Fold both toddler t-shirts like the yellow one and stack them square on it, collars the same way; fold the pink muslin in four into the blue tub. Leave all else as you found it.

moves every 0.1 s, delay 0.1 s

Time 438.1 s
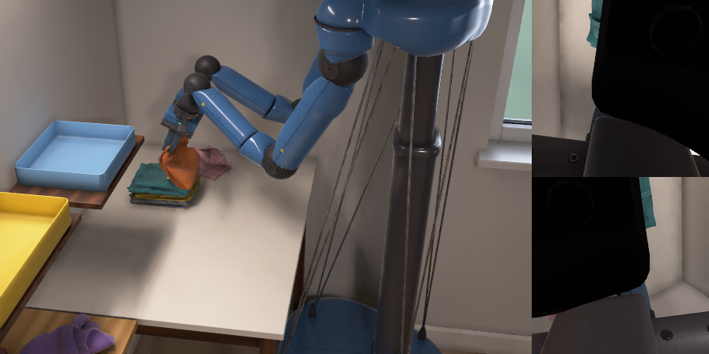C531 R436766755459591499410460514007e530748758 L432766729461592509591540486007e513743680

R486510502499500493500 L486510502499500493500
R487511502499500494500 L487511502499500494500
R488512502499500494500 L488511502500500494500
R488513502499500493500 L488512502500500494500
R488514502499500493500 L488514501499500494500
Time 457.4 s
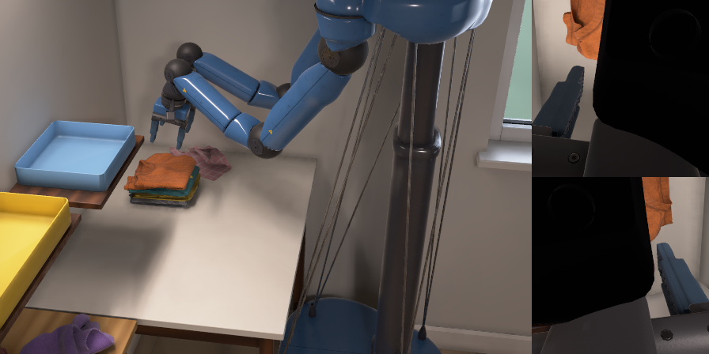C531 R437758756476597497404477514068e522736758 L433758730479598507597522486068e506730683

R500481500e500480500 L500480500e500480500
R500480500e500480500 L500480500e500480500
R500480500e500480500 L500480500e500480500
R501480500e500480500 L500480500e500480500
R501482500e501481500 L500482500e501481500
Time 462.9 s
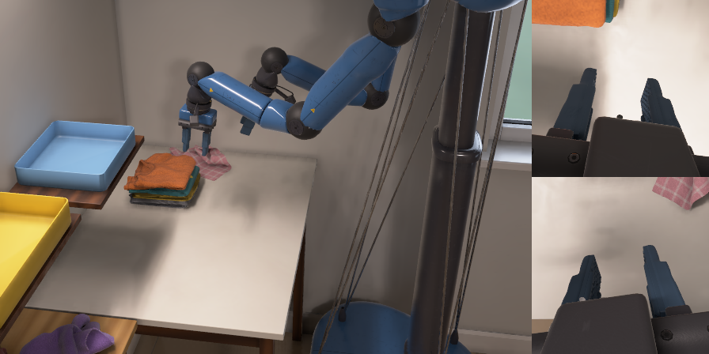C531 R490752738464593507497491600044e583729752 L456758715489599501597511477046e530712674

B500500499
B501500491
B502500476
B503501459
R500500501 B504501447
B505500439
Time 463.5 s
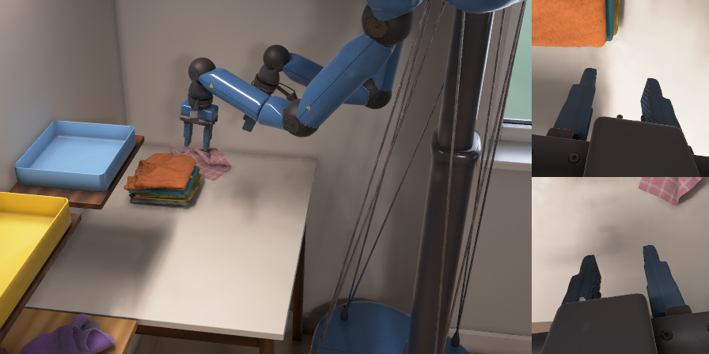C531 R492752746464593510504491599044e586729753 L457758725489599502595511470046e528712679

B505500436
B505501439
B504501447
B503500459
B502500475
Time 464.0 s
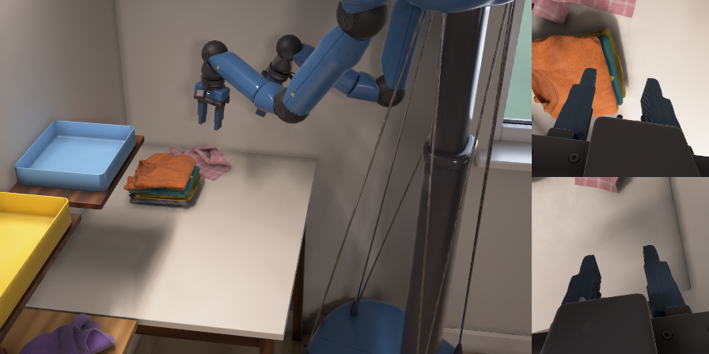C531 R504752771467593518526491596044e596729756 L464758759490599504585511449046e523712697

hold
hold
hold
hold
hold
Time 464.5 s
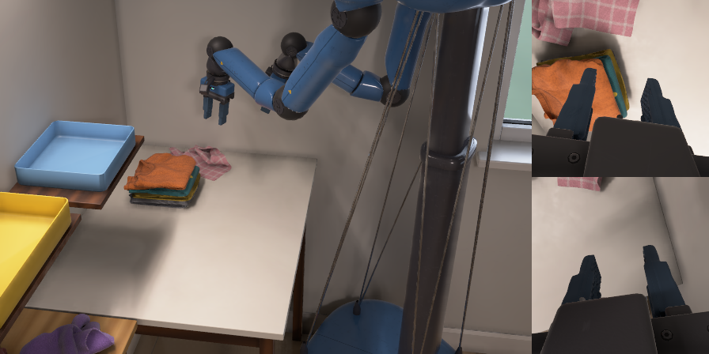C531 R506752775468593519530491595044e598729756 L466758764490599505583511445046e522712701

hold
R500501500 L500501500
R500506500e500506500 L500506500e500506500
R500514500e500515500 L500514500e500515500
R500521500e501520500 L500521500e500521500
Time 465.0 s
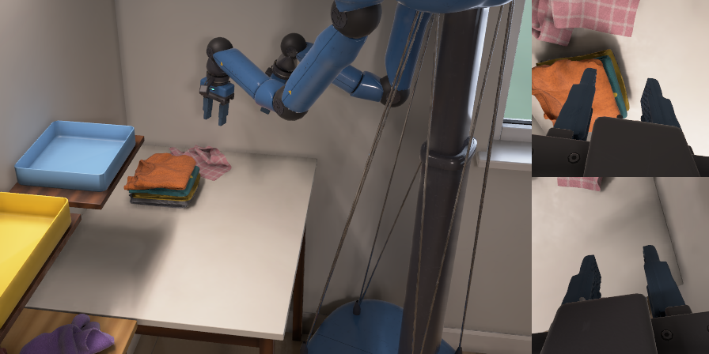C531 R506753775468593519530491595044e598729756 L466759764490599505583511445046e522713701

R500524500e502521500 L500524500e500521500
R500524500e502520500 L500524500e500521499
R500519500e500520500 L500520500e500520500
R500512500e497519500 L500512500e500519501
hold
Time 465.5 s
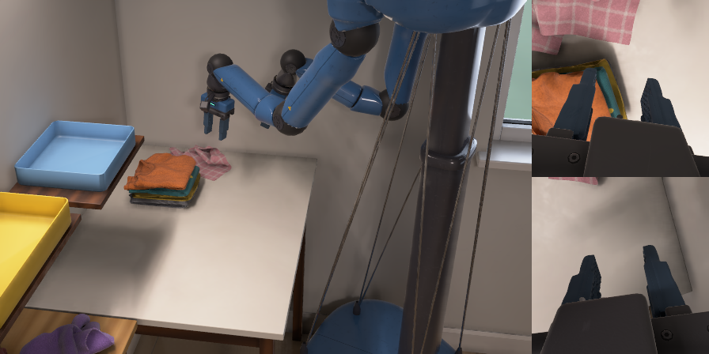C531 R506766775468593519530491595044e598743756 L466773764490599505583511445046e522727701

hold
hold
L501501499
hold
L500502500
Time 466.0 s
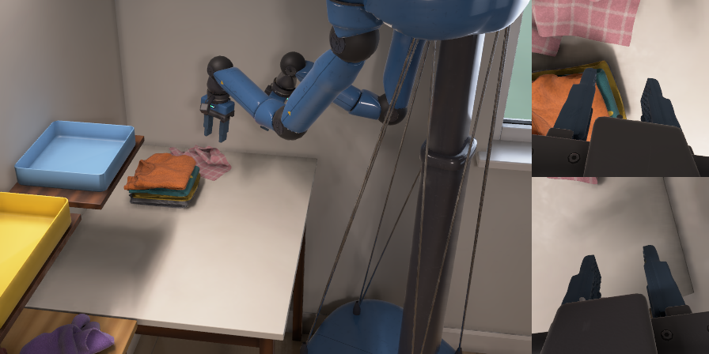C531 R506766775468593519530491595044e598743756 L466773764490599505583511445046e522727701

L500509501
L501516501499500499500
L501523501
L501527502499501499500
L502529502499501499500
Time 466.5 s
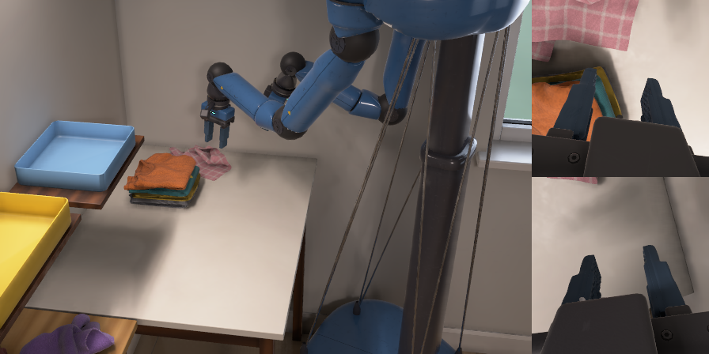C531 R506767775468593519530491595044e598743756 L466780765491600504583509445046e522727701

L501529502499500499500
L501529502499500499500
L501527502499500499500
L501522501499500499500
L501515501
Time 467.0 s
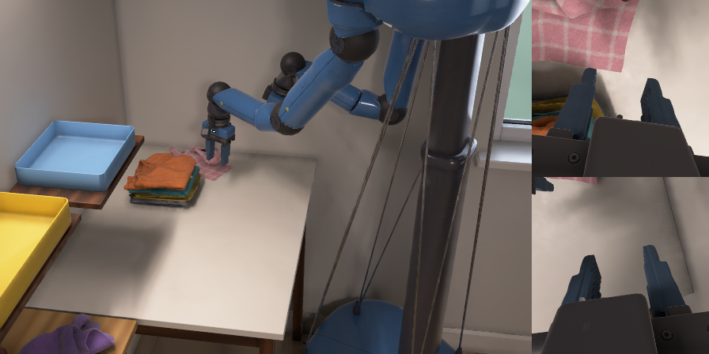C531 R506767775468593519530491595044e598743756 L467797766494600501583505444046e520724705

L501507500
R501500499 L500501500500501500500
hold
L500499500
L500501500
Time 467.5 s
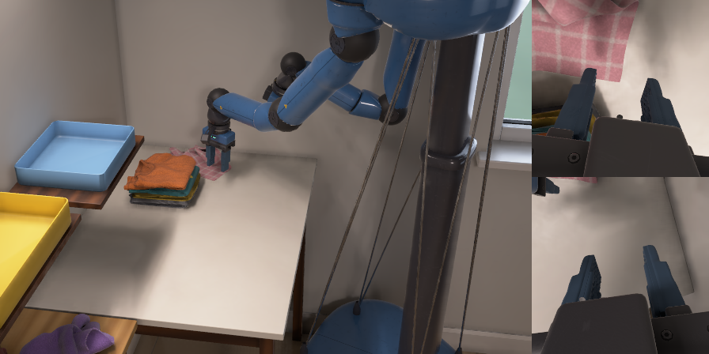C531 R506767775468593519530491595044e598743756 L467800766495600501583505444046e520723705

L499506499500499499500
L497510499500499498500
L497512499500499498500
L497512499500499498500
L497511499500499498500
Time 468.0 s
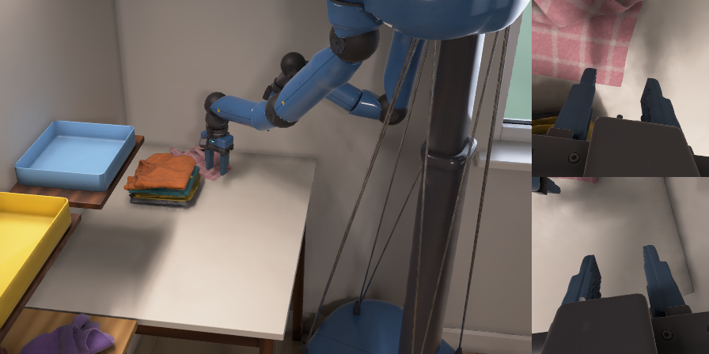C531 R506767775468593519530491595044e598743756 L466804766497600501583503445046e517721707

L498509499500499498500
L500505499
L500501500
hold
hold
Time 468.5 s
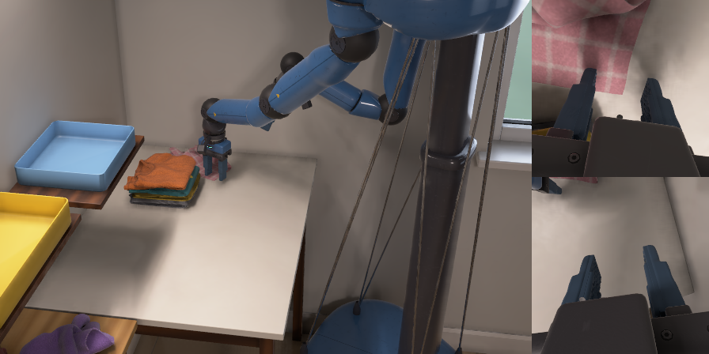C531 R506767775468593519530491595044e598743756 L465808765500600500584501446046e513716710

L500500500
L500502500
L500502500
L500502500
L500503500
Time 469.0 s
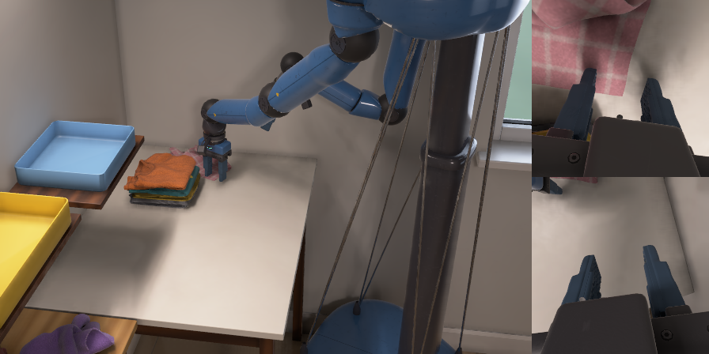C531 R506767775468593519530491595044e598743756 L465809765500600500584501446046e513715710

L500503500
L501503500500500500491
hold
hold
hold
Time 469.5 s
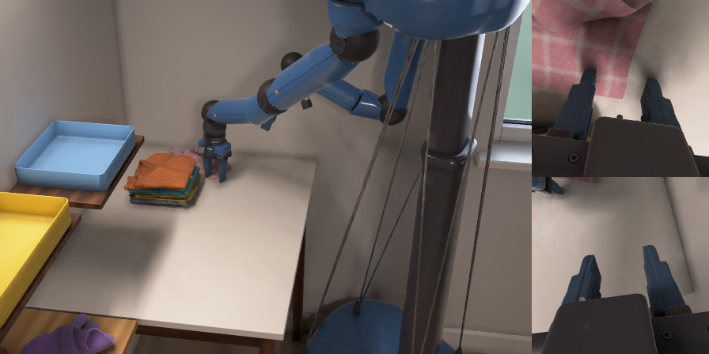C531 R506767775468593519530491595044e598743756 L465810765499600501584501446046e512714712

hold
L501502499
L501502499499500500493
hold
L501502499500500499493
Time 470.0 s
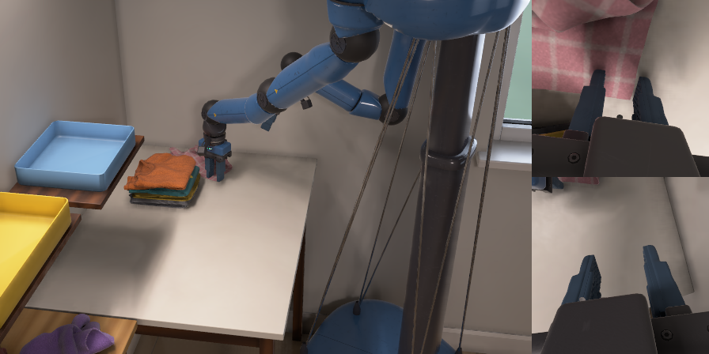C531 R507767775468593519530491595044e598743756 L465810766498600500584501446030e511713712

hold
L502503498499500499497
L502504498499500500490
hold
L503503497500501499509
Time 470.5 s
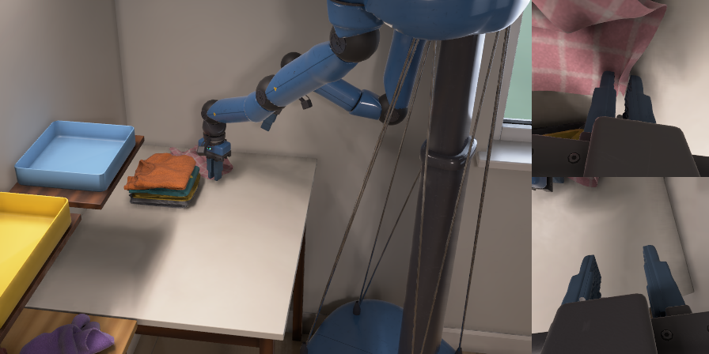C531 R507767775468593519530491595044e598743756 L465810766498600500584502446013e511712713

hold
hold
hold
hold
L501503499499500499490
